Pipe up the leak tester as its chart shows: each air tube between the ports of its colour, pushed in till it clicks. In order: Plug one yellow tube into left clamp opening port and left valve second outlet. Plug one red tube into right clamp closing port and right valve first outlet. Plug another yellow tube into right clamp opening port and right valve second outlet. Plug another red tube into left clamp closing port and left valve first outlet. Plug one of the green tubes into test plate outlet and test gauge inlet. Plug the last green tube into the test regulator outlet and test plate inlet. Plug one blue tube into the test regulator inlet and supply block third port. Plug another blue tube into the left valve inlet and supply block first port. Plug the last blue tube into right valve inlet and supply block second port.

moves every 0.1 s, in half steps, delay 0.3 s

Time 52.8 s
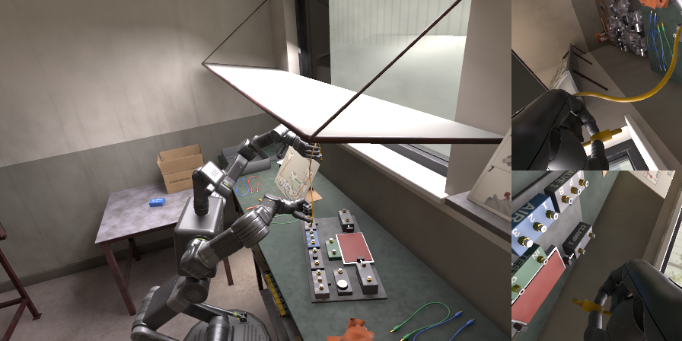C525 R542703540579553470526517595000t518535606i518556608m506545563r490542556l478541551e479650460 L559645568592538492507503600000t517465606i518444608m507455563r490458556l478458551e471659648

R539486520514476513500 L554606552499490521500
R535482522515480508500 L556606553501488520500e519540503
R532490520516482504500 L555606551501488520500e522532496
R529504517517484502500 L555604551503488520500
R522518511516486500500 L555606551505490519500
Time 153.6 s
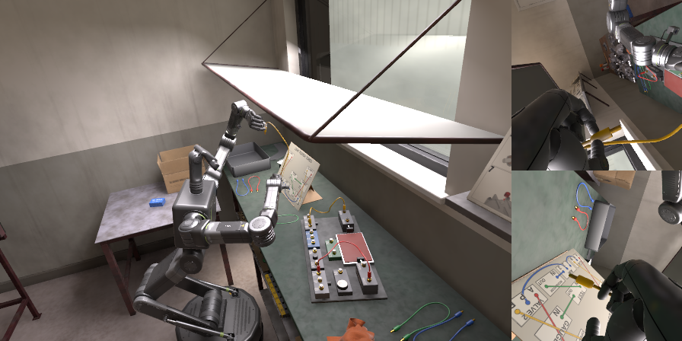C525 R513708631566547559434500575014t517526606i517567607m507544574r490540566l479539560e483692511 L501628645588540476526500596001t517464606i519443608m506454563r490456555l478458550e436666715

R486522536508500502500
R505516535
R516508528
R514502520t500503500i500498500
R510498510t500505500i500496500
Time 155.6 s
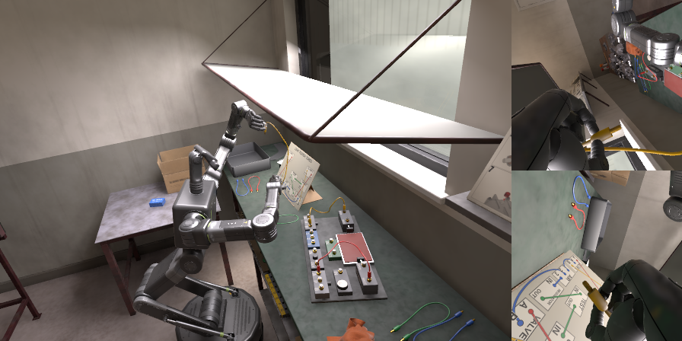C525 R513714643565545561434494575000t518540604i520551605m507544571r490540563l479539557e486695520 L500628645588540476526500596001t517464606i519443608m506454563r490456555l478458550e436666715

Rt500503501i500497500
Rt500501500i500502500l500500501
Rt500495499i499509500m499500501
Rt500491499i498512500
Ri499509500
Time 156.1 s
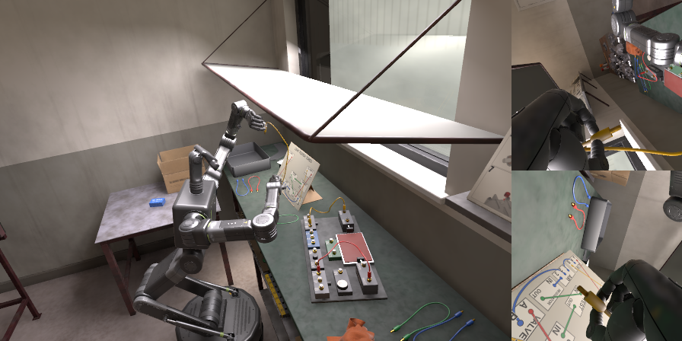C525 R513714643565545561434494575000t517539607i519551608m507544574r490540566l479539559e486694520 L500628645588540476526500596001t517464606i519443608m506454563r490456555l478458550e436666715

Rt500495500m500499501
hold
Rt501500500m500500499
R494498494499500502500m500500499
R488496489497500505500t500501500
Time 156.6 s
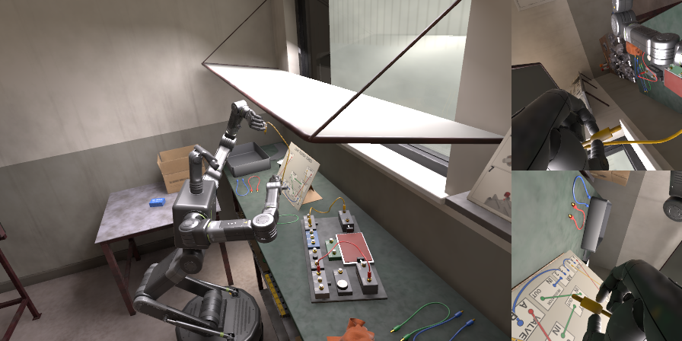C525 R513714643565545561434494575008t517530606i518563608m506543575r490540566l479539559e486694520 L500628645588540476526500596001t517464606i519443608m506454563r490456555l478458550e436666715

R486494485493500508500
R484494484493500508500
R488496489
R493498492498500503500
hold
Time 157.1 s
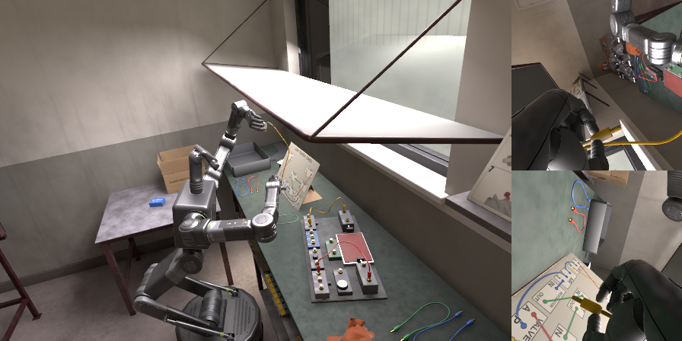C525 R511714641563550560434494575007t517531606i518563608m506543574r490540566l479539559e485693519 L500628645588540476526500596001t517464606i519443608m506454563r490456555l478458550e436666715

R498498499t500501500i500499500
Rt500505500i500495500
hold
Ri500495500
Rt500499499i500498499
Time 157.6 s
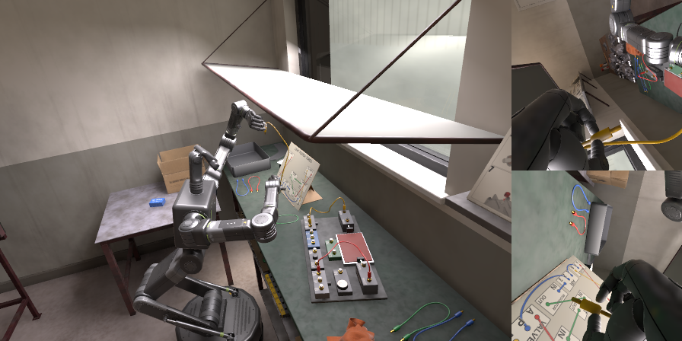C525 R510714640562551559434494575006t517532607i518562608m506543574r490540566l479539559e485693518 L501628645588540476526500596001t517464606i519443608m506454563r490456555l478458550e436666715

Rt501508495i502490494m500500498r500500499l500500498
Rt502517490i504483489m500500497r500500497
Rt503521488i504481487m500500497l501500497
Rt503520488i504481487m500500497r500500497
Rm500500497r500500497l501501498
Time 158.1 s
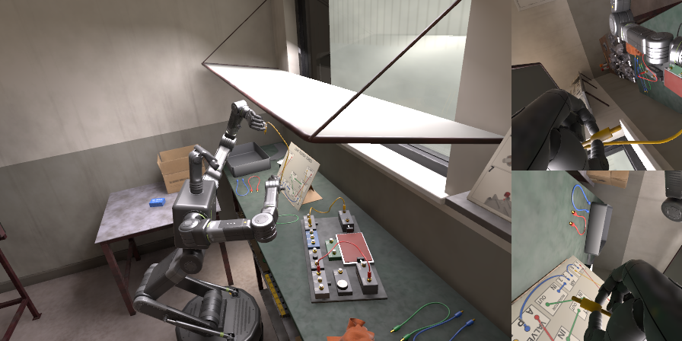C525 R510714640562551559434494575000t517536605i518557607m506543572r490540564l479539558e485693518 L500628645588540476526500596001t517464606i519443608m506454563r490456555l478458550e436666715

Ri504480487m500500497l500500498
Rm500500497r500500497l500500498
hold
Ri504480486m500500497r500501497l500501498
B501498498
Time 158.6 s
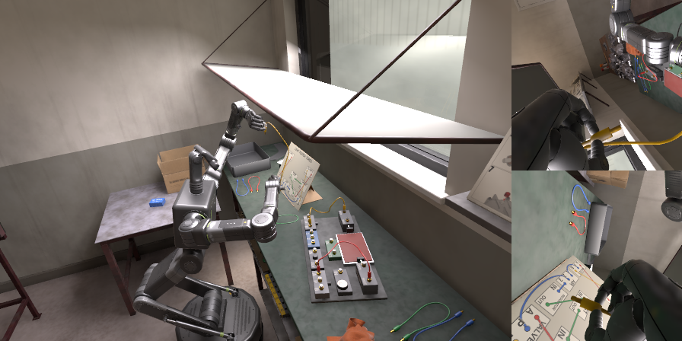C525 R510714640562551559434494575000t517536606i519557608m506543568r491540561l479540555e485693518 L500628645588540476526500596001t517464606i519443608m506454563r490456555l478458550e436666715

B505490487
Rm500501498r499501499l500501498 B511477471
B517464453
B522453441
Rm500501500r500501499 B524448434
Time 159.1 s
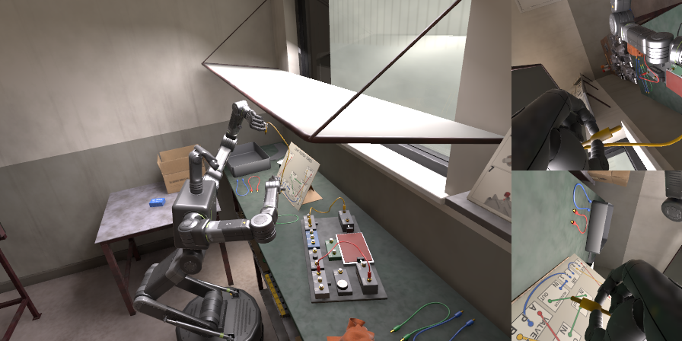C525 R513714633565552556437495577000t517536606i519557608m506543564r490541557l479541552e484693510 L503628639588540472530501595001t517464606i519443608m506454563r490456555l478458550e443666709

B523448435
B520455443
B516465455
B509480474
hold
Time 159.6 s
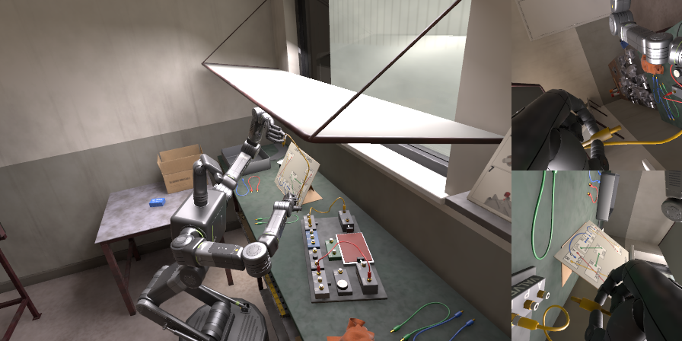C525 R529715581574551543454493589000t517536606i519557608m506545563r490542556l478541551e476693474 L521629587580541456549500587001t517464606i519443608m506454563r490456555l478458550e472666676

hold
hold
hold
hold
hold
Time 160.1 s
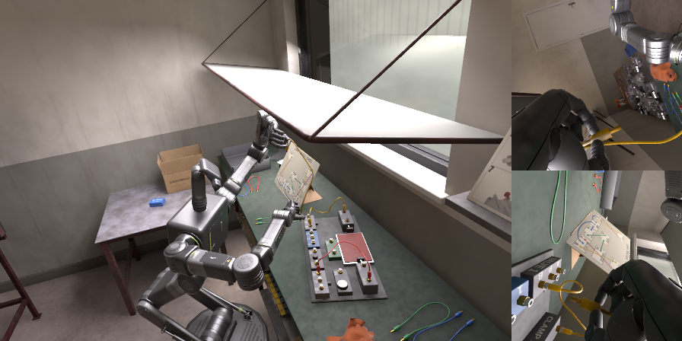C525 R530714567577551538459494591000t517536606i519557608m506545563r490542556l478541551e470692458 L523628575577540450554500584001t517464606i519443608m506454563r490456555l478458550e482666660

hold
hold
R498498502 L496498501
R498498498
hold
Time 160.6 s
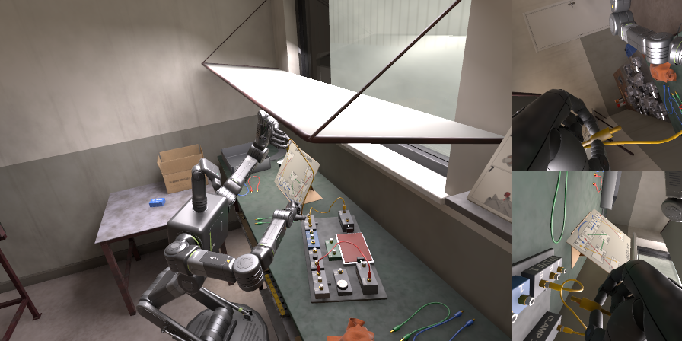C525 R531714566577551538460494591000t517536606i519557608m506545563r490542556l478541551e470693457 L523628573577540450554500584001t517464606i519443608m506454563r490456555l478458550e483666660

R496496491 L502502492
R494494478 L509512486
R494492460 L520526476
R492490441 L532538466502500500500
R490488424 L545550454502502502500
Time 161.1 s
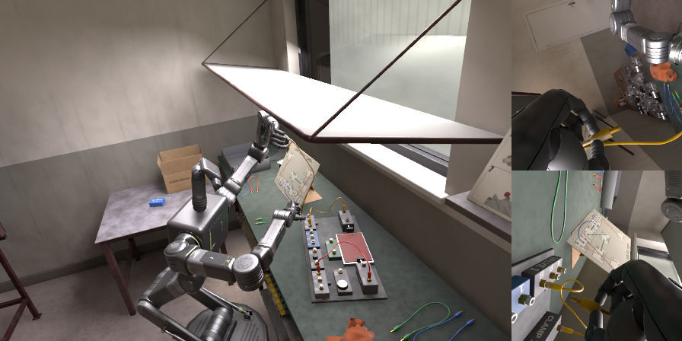C525 R531714565577551537460494591000t517536606i519557608m506545563r490542556l478541551e470693457 L524629573577540450554500584001t517464606i519443608m506454563r490456555l478458550e483666659

R490486406e456516439 L555564444
R489486391496504501500 L563576436502502502500e529514480
R486484383491508504500 L568580431503502505500
R481482381489510506500 L570582429503502507500
R479484377488512508500 L575586428503502507500
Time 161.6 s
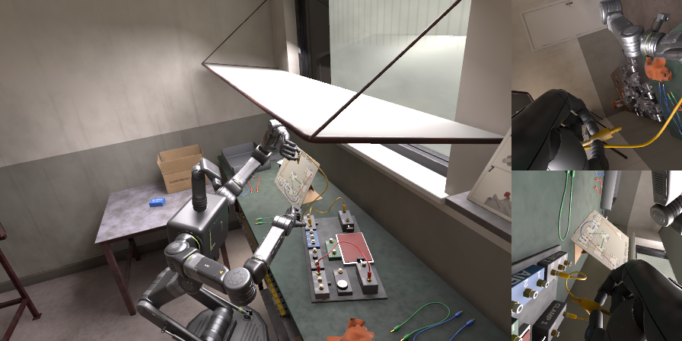C525 R529712544577552536461494592000t517536606i519557608m506545563r490542556l478541551e460697442 L536644561576542450555500584001t517464606i519443608m506454563r490456555l478458550e489670656

R479488381486512509500e435486449 L575584428505502507500t502489495i502510494r500500501e546514449
R477490378485514511500e432484453 L577584429506500510500t502490495e548510439
R479496381488514510500e433490459 L573580426506498511500e546510430
R487504379492516510500e438500464 L570582423508498512500t502487493i501512493e549514425
R508518387496516511500e456510476 L567584418508498512500t502485491i501514491e546516412
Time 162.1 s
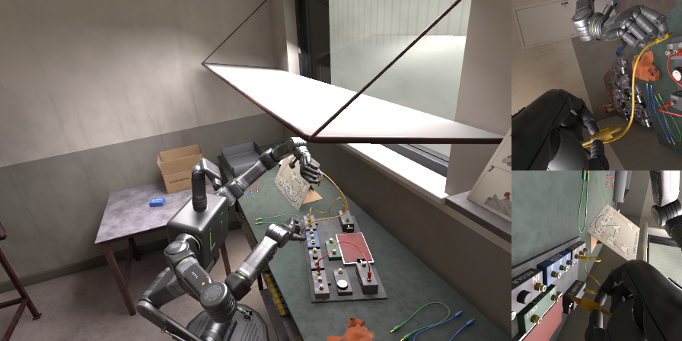C525 R525709514577560523470502595000t517536606i519557608m506545563r490542556l478541551e443695428 L555665543572549451556501583001t517465606i520443608m506454563r490456556l478458550e500673644

R539534404498514510500e489518494 L563584417510498512500t503483490i502516490e543518405
R565546428500512508500e517522508 L559584417510498512500t504481488i503517488e538520398
R572554450503512507500e532524515 L557584414510496512500t504479487i503519487e532522388
R562554470503510503500 L553584415508496512500e528528381
R545552483502508500500 L547586416508498510500e518538377
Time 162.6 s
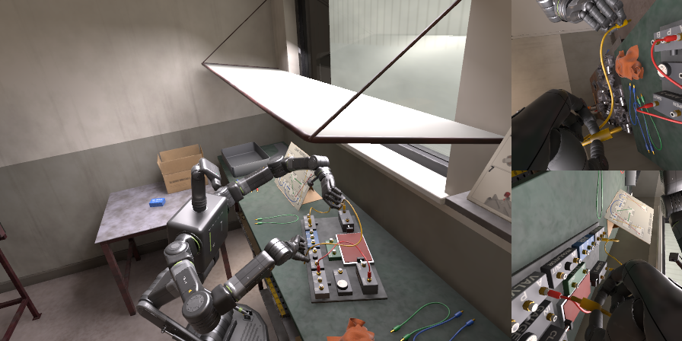C525 R530715488574567512481503598000t517536606i519557608m506545563r490542556l478541551e436697424 L572687523566561456555501583000t517464606i519443607m506454563r490456556l478458550e511677622

R527544489502506500500 L541588423e513544382
R511536494 L534588438
R504524499502502500500 L526580454500498500500
L517570471
L508556483t503481488i504518487
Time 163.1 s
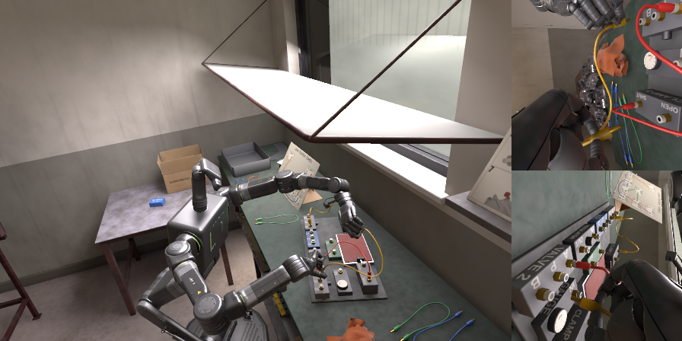C525 R540728482572568509487500599000t517536606i519557608m506545563r490542556l478541551e440703426 L584710503562568460554500584000t517464606i519443608m506454563r490456556l478458550e515687595

L503542495t502485492i502514491m500500499r499500499
L500524500t501489494i502512494r499500498
L500510502t501490495i501510495r500500499
L498500502
Lm500500501
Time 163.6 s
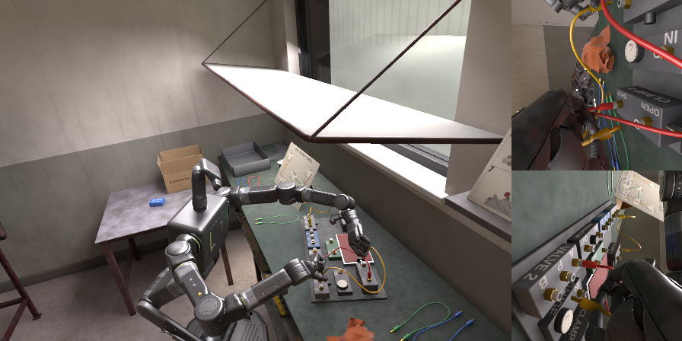C525 R541729482573568509488500599000t517536606i519557608m506545563r490542556l478541551e440704426 L587724499562568461554500584000t517464606i521443608m506454562r490456555l478458550e515695588

hold
hold
hold
R499498504
R499498506 L497496505
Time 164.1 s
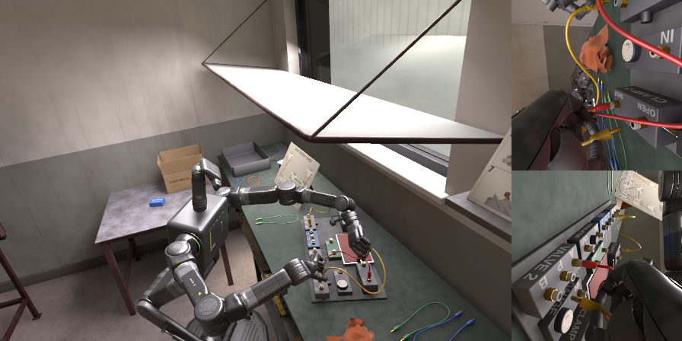C525 R541729482573568509488500599000t517536606i519557608m506545563r490542556l478541551e440704426 L587725498562568461554500584001t516464606i518443608m506454563r490456555l478458550e515695588

hold
hold
hold
hold
hold
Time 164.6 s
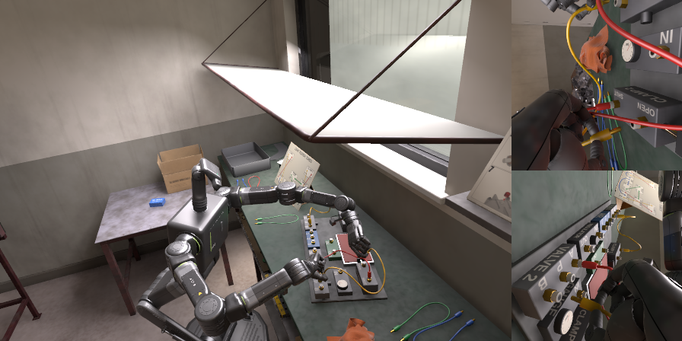C525 R541730483573568509488500599000t517536606i519557608m506545563r490542556l478541551e440704427 L587724499562568461554500584001t516464606i518443608m506454563r490456555l478458550e515695588

hold
L498506500498500498500
L497516497497500495500
L496520499495500495500
L496516501495500495500
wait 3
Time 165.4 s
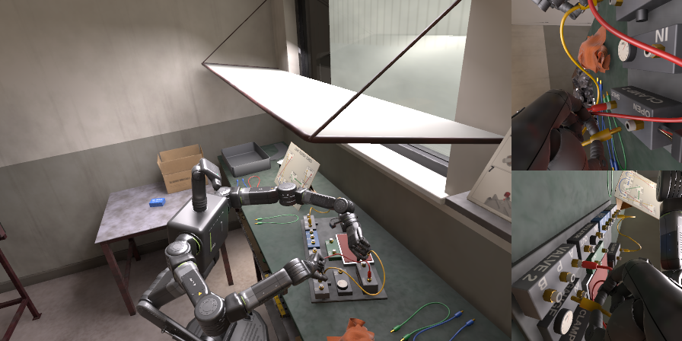C525 R541730483573568509488500599000t517536606i519557608m506545563r490542556l478541551e440704427 L587727498563566460554500584001t516464606i518443608m506454563r490456555l478458550e515697590

hold
L498502500
L497508497
L497510497
L498508502
L494504507e501496504
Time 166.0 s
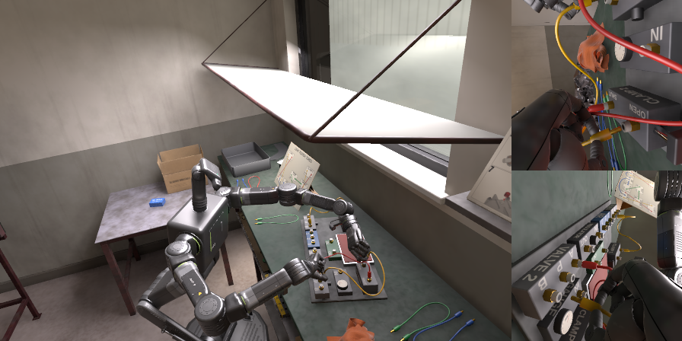C525 R541730483573568509488500599000t517536606i519557608m506545563r490542556l478541551e440704427 L587729498564565459554501584001t516464606i518443608m506454563r490456555l478458550e516699590

L491502512t503488494i503512493
L488500516
L488502516t503486493i503513492r500500501
L488504516t503484491i503515490
L490506516t504482489i504517488
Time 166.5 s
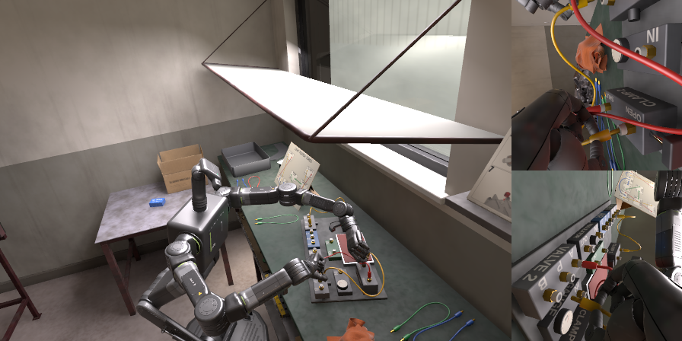C525 R541729483573568509488500599000t517536606i519557608m506545563r490542556l478541551e440704427 L586730498564564459554501584001t516464606i518443608m506454563r490456555l478458550e516698593

L493506513t504480488i505519487
Lt504478486i505521485
L498504508
Li505522484
hold
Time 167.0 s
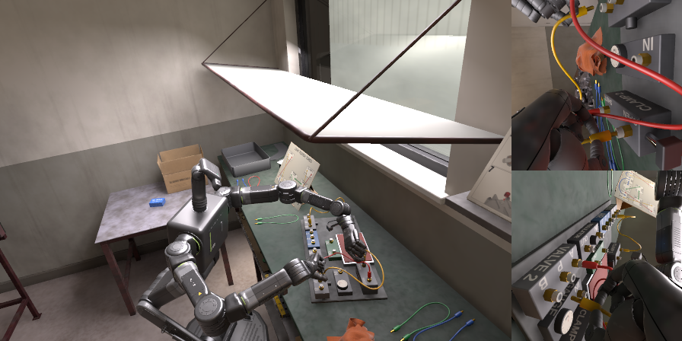C525 R541730483573568509488500599000t517536606i519557608m506545563r490542556l478541551e440704427 L584730500564564458554501584001t516464606i518442609m506454563r490456556l478458550e516698597

hold
L500510510
L499518512
L499528514
Ri504480485 L501532513
L501542515
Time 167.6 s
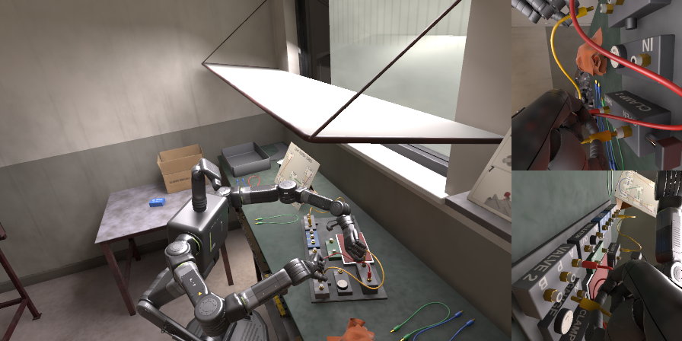C525 R541730483573568509488500599000t517536606i519557608m506545563r490542556l478541551e441704427 L584730500564564458554501584000t516464606i518442609m506454563r490456556l478458550e516698597

L503546513
L504542511
L506536510
hold
hold
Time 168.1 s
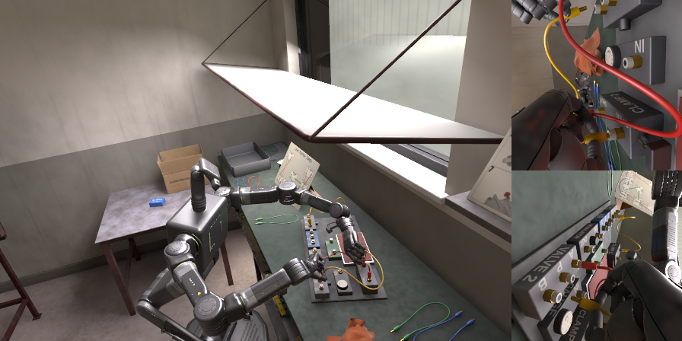C525 R540729483573568509488500599000t517536606i519557608m506545563r490542556l478541551e441704427 L584733501564564458554502584000t513463605i518441610m506454563r490456556l478458550e516701598

hold
hold
hold
hold
hold
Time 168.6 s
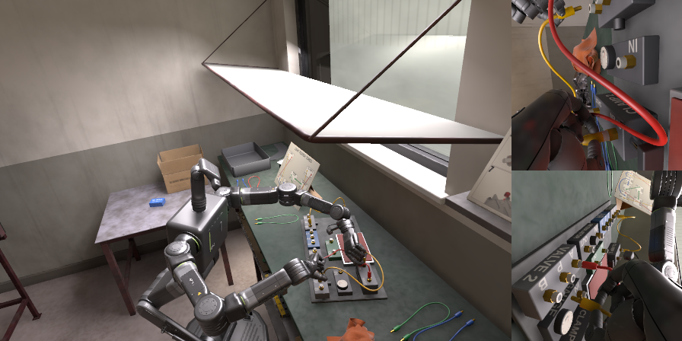C525 R541730483573568509488500599000t517536606i519557608m506545563r490542556l478541551e441704427 L584735500564564458554502584000t514463605i518441610m506454563r490456556l478458550e516702597

hold
L501512506
L498504502
L498498502
L498494502502500498500
L497496503
L497500503
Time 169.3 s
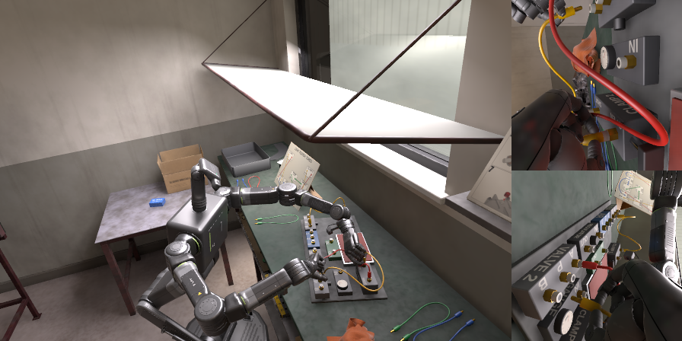C525 R541730483572568509488500599000t517536606i519557608m506545563r490542556l478541551e441704427 L584735500564565458553501585000t514463605i518441610m506454563r490456556l478458550e516701597

Lt505486492i504517488m500501503r500501501l500501501
Lt503499498i501503495m500501506r500501504l501501503
Lt503509501i500493498m500501509r500502505l501502508
Lt502510501i499491499m500501508r500502508l500502505
Lt501510502i499491500r500502507l500501502
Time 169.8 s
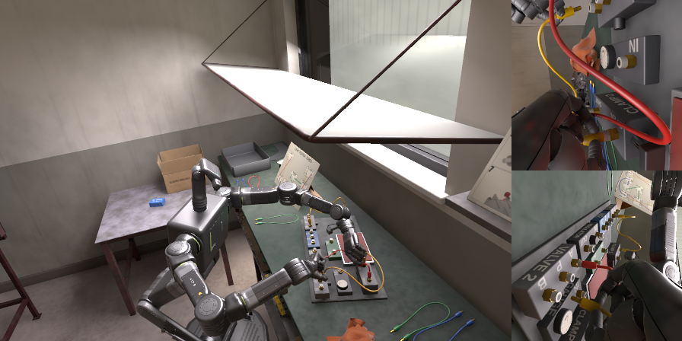C525 R541729483573568509488500599000t517536606i519557608m506545563r490542556l478541551e441704427 L584735500564565459553501585000t515463606i518441610m506455563r490457556l478458551e516701597

Lt500504500i499494500r499501507l500500502
Lm500500501
Lt500499500
Ll501500501
Li500501500
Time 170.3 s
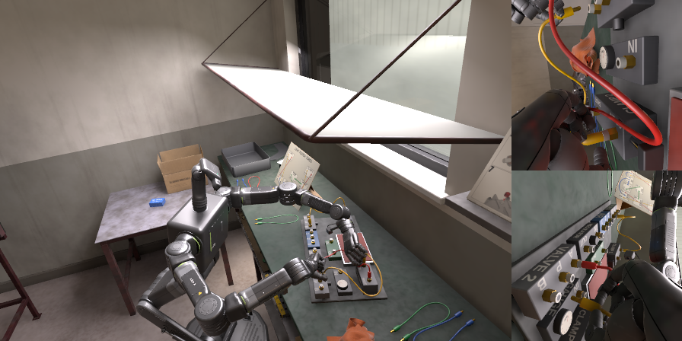C525 R541729483573568509488500599000t517536606i519557608m506545563r490542556l478541551e441704427 L584735501564565459553500585015t517474607i517431607m506456573r490460566l478461557e516701597

hold
Lr501499500
Li500501501
R497504497
R495514493 Li500502500
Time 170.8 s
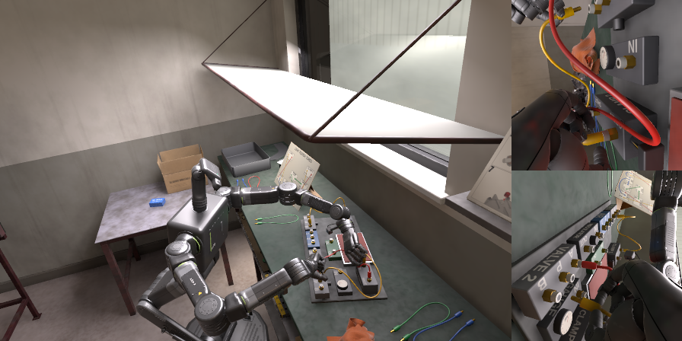C525 R541729483573568509488500599000t517536606i519557608m506545563r490542556l478541551e441704427 L584735501564565459553501584014t517473607i517431607m506457574r490460567l479461559e516701597

R496516491 Lm500500501r499500500
R497510495
hold
hold
hold
Lm499500501r500499500
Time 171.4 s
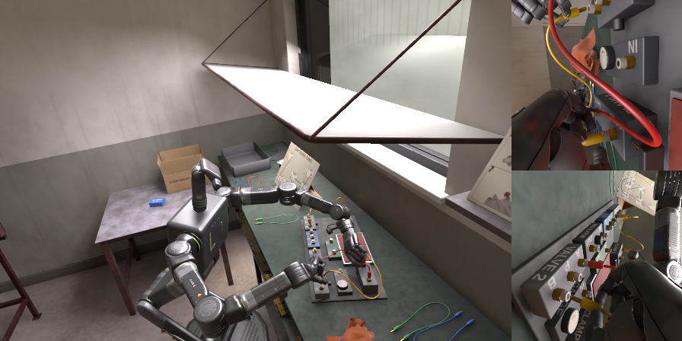C525 R540732481573568509488500599000t517536606i519557608m506545563r490542556l478541551e439706426 L584735500564565459554501584013t517473607i517433608m506457574r490460567l479461559e516701597

hold
R499502504
R499506504
R499510504
R498508502 Lm500499500r501500500
R494504501
R490502500 Lm501499501
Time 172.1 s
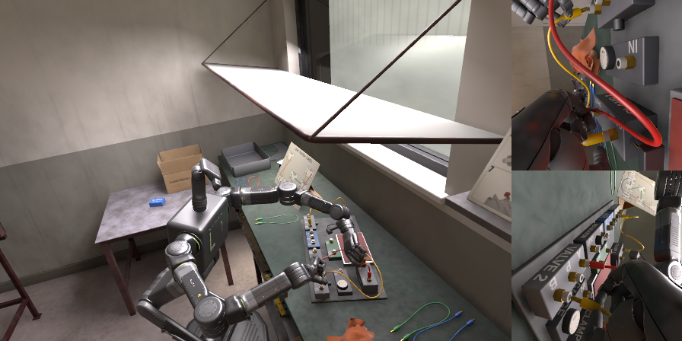C525 R540733482573568509488500599000t517536606i519557608m506545563r490542556l478541551e440706426 L584735500564565459554501584013t517473607i517433608m506457574r490459566l479461559e516701597

R488502499
R485504501
R484504499
R486506499 Lr499501501
hold
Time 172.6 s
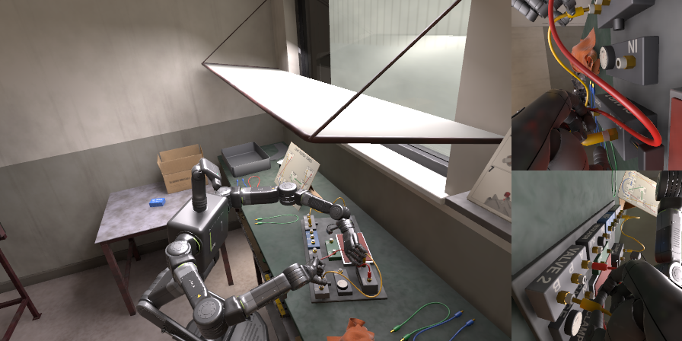C525 R539734482573568509488500599000t516536606i519557608m506545563r490542556l478541551e438707425 L584735501564565459554501584013t517473607i517433608m507456574r491459566l479461559e516701597

R494504501 Lm499500500
Lm499501500
hold
hold
R496504499 Lr500499500
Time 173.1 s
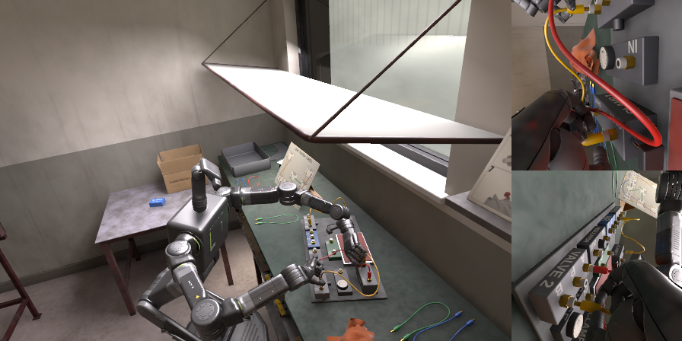C525 R538734482573568509488500599000t516536606i519557608m506545563r490542556l478541551e437707425 L584735501564565459553501584013t517473607i517433608m506456574r490460566l479461559e516701597

R496510499 Li500499500
R496516499
R494524499 Lm501500501
R494528499 Lr499500501
R494536499
